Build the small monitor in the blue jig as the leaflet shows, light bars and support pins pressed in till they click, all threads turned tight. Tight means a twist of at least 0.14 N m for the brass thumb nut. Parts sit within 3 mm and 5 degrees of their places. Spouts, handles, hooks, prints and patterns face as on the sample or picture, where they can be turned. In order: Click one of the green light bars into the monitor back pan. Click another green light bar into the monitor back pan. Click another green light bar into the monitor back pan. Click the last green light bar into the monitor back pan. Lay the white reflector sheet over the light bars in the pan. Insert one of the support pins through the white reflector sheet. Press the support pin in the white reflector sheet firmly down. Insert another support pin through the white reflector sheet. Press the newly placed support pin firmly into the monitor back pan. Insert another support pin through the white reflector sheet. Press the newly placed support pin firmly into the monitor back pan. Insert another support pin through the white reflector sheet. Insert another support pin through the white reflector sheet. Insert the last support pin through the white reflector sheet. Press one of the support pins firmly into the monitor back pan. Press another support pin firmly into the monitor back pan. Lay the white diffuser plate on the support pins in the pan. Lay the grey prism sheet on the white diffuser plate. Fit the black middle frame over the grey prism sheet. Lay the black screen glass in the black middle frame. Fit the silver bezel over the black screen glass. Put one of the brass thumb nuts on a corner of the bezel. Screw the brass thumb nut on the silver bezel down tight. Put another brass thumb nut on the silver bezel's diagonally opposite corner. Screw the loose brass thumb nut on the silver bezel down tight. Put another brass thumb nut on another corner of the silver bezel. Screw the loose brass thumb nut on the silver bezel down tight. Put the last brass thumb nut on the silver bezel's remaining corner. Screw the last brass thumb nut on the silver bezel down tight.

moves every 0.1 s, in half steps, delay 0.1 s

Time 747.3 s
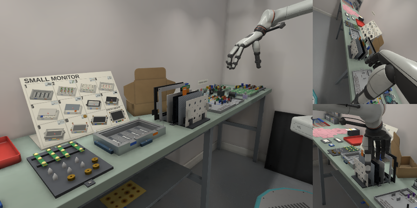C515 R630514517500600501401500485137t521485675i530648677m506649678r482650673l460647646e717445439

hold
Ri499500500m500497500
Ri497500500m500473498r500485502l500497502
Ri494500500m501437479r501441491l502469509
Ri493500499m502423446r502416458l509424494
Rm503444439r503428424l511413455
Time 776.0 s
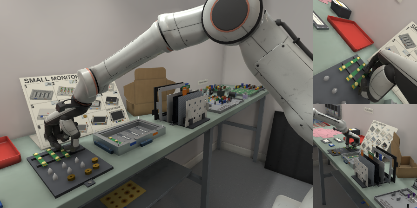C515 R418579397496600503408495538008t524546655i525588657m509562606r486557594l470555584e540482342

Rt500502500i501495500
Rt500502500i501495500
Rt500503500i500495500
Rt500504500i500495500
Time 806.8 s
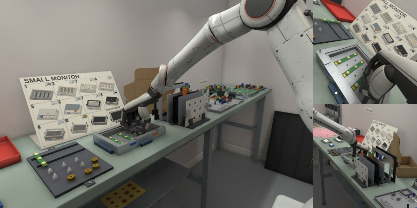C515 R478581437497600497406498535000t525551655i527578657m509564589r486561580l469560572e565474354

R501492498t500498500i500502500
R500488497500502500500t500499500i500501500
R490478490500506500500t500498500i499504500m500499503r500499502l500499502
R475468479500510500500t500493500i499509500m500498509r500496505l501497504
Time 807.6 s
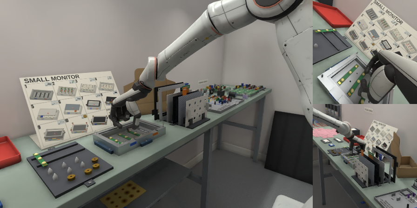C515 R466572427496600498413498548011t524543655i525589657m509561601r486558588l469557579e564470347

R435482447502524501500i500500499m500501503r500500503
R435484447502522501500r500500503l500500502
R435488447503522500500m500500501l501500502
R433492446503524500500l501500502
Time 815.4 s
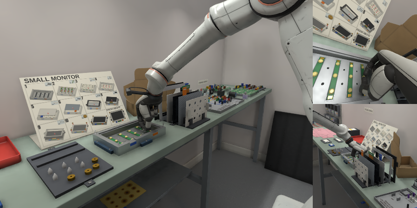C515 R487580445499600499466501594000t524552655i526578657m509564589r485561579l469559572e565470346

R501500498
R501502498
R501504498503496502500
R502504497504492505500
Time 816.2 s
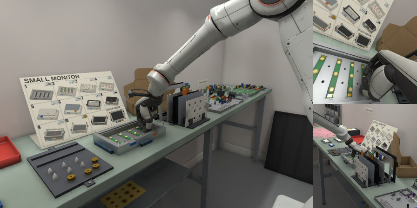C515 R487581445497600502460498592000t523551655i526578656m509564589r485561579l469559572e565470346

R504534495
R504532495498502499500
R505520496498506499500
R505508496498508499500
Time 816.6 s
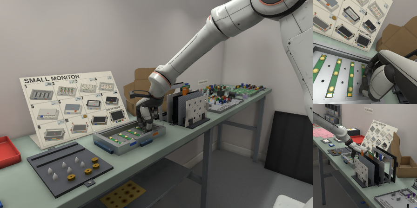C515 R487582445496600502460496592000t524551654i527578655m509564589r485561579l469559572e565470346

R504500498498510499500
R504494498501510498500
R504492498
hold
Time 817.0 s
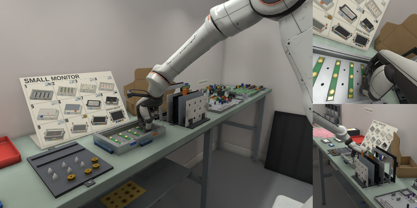C515 R487581445496600502467497594000t523552655i527578657m509564589r485561579l469559572e565470345

hold
R501494498
hold
R501496498
Rt502507496i501492496
R501498498t500502499i500497499
Rt500499500i500501500
Rt500498500i500502500
Rt500497500i500503500
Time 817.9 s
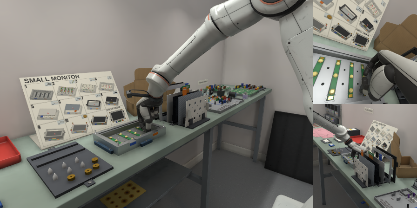C515 R487581445496600502467496594000t523552655i526579657m509564589r485561579l469559572e565469345

Rt500497500i500503500
Rt500495500i499506500m500499502r500499502l500499502
Rt501497500m500499508
Ri499504500m500499508r500497508l501497507
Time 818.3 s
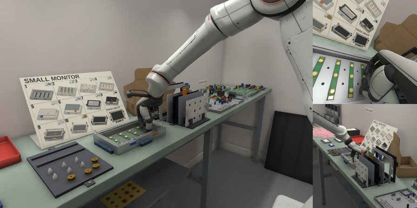C515 R487581445496600502467496594005t523548655i526584657m509563590r485560580l469559573e565469345

Rm500500509r500498505l501499504
R503496500m500500503r501496506l501498507
R504488501500498500500m500500503r501497505l501499506
R507480500501496498500m500500503
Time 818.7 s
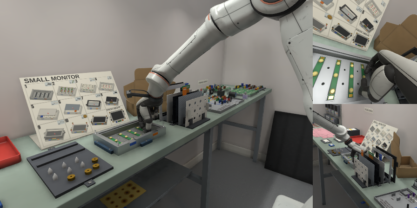C515 R487581445497600503466496594007t524546655i525586657m509562599r486556588l469556580e565469345

R509476502502496497500r500500503
R509476502502496497500m500500503r499501502l500500501
R506486499m499500503
Rr500501502
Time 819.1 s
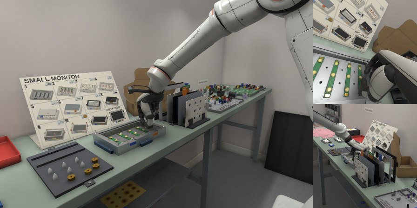C515 R489576446498600504463496593007t524546655i525586657m509562603r486556592l470556584e567468344

Rm500500502r500501502
hold
Rm500500501
R497508498499498502500
R492518497
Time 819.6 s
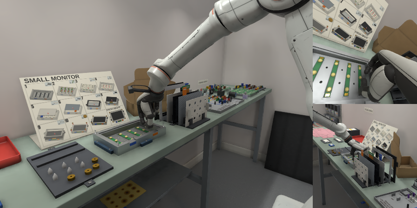C515 R489576445499600504463496593007t524546655i525587657m509562605r486557594l469556584e567468343

R494522498
R498516499t501503500i500497500
R501508498t501506500i501494500
R501502498
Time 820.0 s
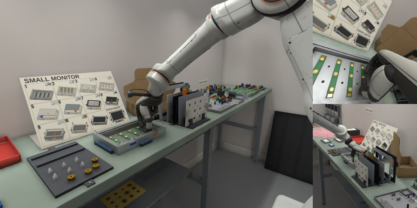C515 R487581445498600503463496593006t524547655i525586657m509562605r486557594l469556584e565469345

R501500498t500504499i501494499
Rt500503500i500494500
Rt500498500
Rt500499500i500499500
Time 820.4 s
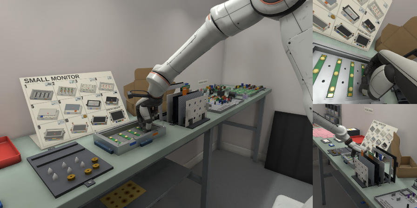C515 R487581445498600503463496593000t525552655i526579657m509562605r486557594l469556584e565469345

Rt501503497i501497497m500500499r500500498l501500499
Rt501507497i501494496m500500495r500500496l501501496
Rt501509496i501492495r500500496
Rt501508496m500500495r500500496l501501496
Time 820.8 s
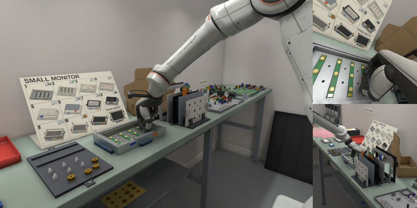C515 R487581445498600503463496593000t525552654i526579657m509562604r486557592l470556583e565469345

Rt501509496i502491495m500500496r500500496l501501497
Rm500500496r500500496l501501497
R503496500m500500496r500501496l500501497
R501494498m500500496r500501496l500501497
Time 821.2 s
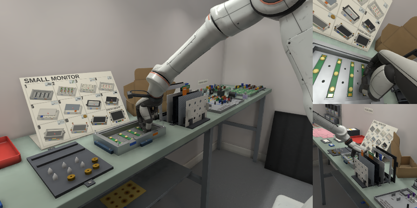C515 R487581445498600503463496593000t525552655i526579657m509562597r486557587l470557578e565469345

R501492498m500500496r500501496l500501497
R501490498m500500496r500501496l500501497
R501492498
R501492498m500501497r499502498l500501498
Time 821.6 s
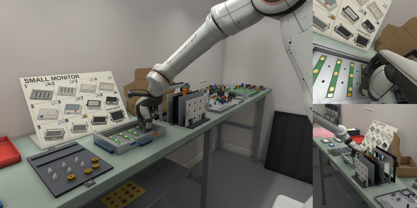C515 R487580445498600503463496593000t525552655i526579657m509562593r486558583l470559575e565469345

hold
R502494501
R502496501499500502500m500501499r500502499
hold
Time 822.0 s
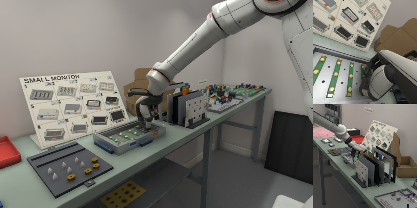C515 R487579445498600503463496593000t525552655i526579657m509563590r486559580l469560572e566469345

R503500500
R503500500500502503500
hold
R503500500
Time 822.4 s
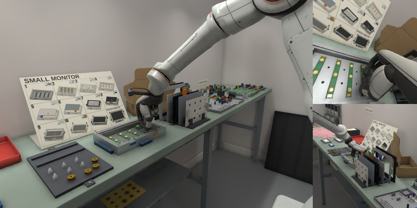C515 R487579445497600503463496593000t525552655i526579657m509564589r486561580l469560572e566469345

hold
R501500498499502502500
hold
R503498500500500500500
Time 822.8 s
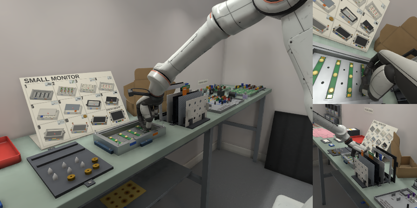C515 R487580445496600503464496593000t525552655i526579657m509564589r486561580l469560572e566469345

hold
R501498498
hold
R501498498498500499500
R502500501495500494500
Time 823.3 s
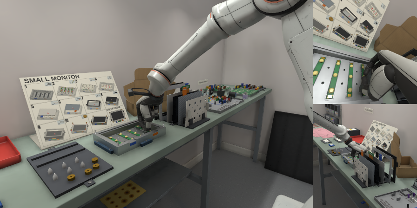C515 R487580445496600502464496593000t525552655i526579657m509564589r486561580l469560572e566469345

R500500500493500492500
R501502498496500495500
R501502498
R501502498
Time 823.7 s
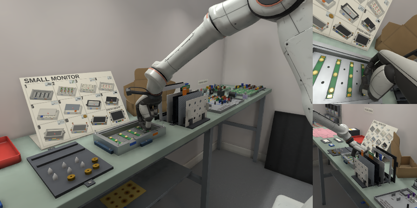C515 R487580445500600499464501593000t525552655i526579657m509564589r486561580l469560572e564470346

R501502498502498501500
R502504497503494502500
R501504498504492505500
R501508498502490504500
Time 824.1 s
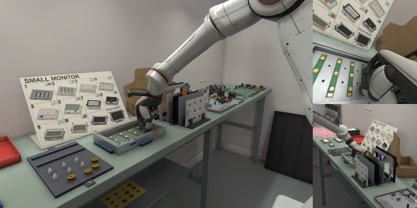C515 R487581445499600501461499592000t525552655i526579657m509564589r486561580l469560572e565470346

R501518498502492501500
R501530496500496500500
R501534496499498502500
R502532497
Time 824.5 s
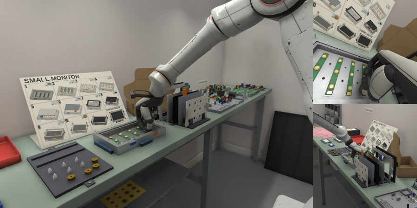C515 R487582445497600502457497590000t525551653i527578655m509564589r486561580l469560572e565470346

R502524497498504499500
R502512497500508497500
R502502497501508498500
R502494497500508500500
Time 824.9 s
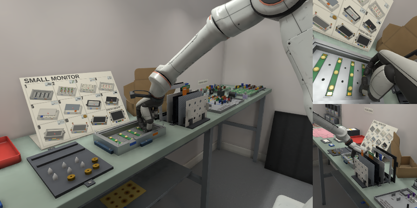C515 R487582445496600502460497592000t524552654i527578656m509564589r486561580l469560572e565470346

R502490497500508500500
hold
hold
hold
